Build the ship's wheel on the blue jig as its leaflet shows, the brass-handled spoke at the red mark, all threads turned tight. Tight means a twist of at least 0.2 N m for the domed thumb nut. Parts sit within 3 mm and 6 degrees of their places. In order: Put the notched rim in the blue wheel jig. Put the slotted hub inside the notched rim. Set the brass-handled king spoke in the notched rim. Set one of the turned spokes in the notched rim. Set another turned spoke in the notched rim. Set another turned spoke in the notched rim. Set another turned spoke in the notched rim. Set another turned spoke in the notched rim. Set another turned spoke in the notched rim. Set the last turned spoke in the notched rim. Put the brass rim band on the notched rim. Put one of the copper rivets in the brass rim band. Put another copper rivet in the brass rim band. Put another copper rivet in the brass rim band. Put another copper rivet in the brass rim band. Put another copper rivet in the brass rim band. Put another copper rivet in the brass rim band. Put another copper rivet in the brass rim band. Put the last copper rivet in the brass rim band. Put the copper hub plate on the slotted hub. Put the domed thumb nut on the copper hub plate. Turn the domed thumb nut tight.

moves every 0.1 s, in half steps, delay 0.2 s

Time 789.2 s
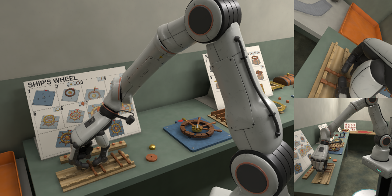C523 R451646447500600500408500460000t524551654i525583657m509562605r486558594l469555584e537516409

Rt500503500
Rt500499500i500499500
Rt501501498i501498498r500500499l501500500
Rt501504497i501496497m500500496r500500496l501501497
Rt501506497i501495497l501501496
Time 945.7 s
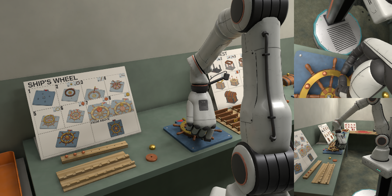C523 R554641494495590544510544411000t524553654i526579656m509564589r486561580l469560572e562512410

Rt500497500i499503500
Rt500497500i499504500m500499505r500499502l500499502
Rm500499508r500499505l501496504
Rm500499508r500498505l501497507
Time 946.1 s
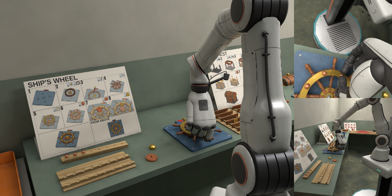C523 R554641494495590544510544411000t524552655i527580656m509564589r486561580l469560572e562512410

Rr500498509l501499504
Rm500500503l501500502
Rm500500503r500499507l500501504
Rm500500503r500500503
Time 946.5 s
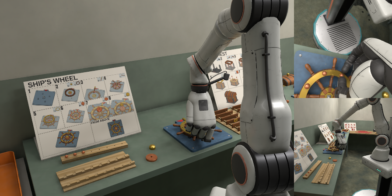C523 R554641494495590544510544411003t524549655i526584656m509562598r486558586l469556578e562512410

Rt500499500i499501500m500500503r500500503l500500504
R499488498500498500500m500500503
R497472497500494500500i500501500m499500503
R485466496499476498500m499500503l501499501
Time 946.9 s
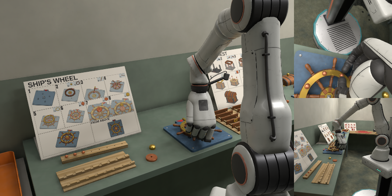C523 R554641494495590544510544411003t524549655i525584656m509562601r486558593l469557582e562512410

R471472494497450499500m500500503
R457482493497430497500m500500502l501499501
R451486494497420497500
R445488494496414495500
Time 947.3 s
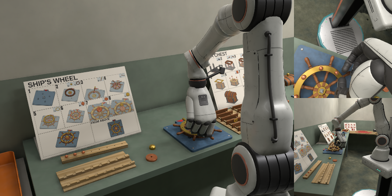C523 R550635493486590541528543414004t524548655i525586656m509562605r486557594l470556584e562510406

R444490493498414495500
R442492493498412496500
R442492493498412496500
R438494495500412496500
